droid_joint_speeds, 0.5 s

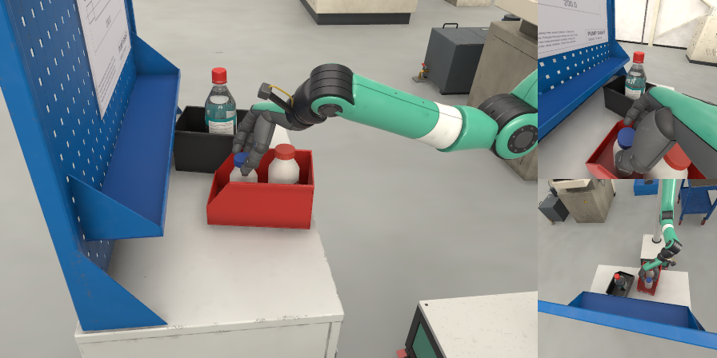R joints -4 36 75 -38 -84 93, 848 -76 137, 46 2 -89, 8 -100 1, 52, tips 21 21 153, 30 94 155, 6 94 155. Camera 905 718 631, -11 -82 -57, -99 12 2

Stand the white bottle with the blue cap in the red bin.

[0.00, -0.01, 0.22, 0.01, -0.17, -0.13, 0.50, 0.000, -0.009, 0.000, 0.000, 0.008, 0.000, 0.001, 0.007, 0.000]
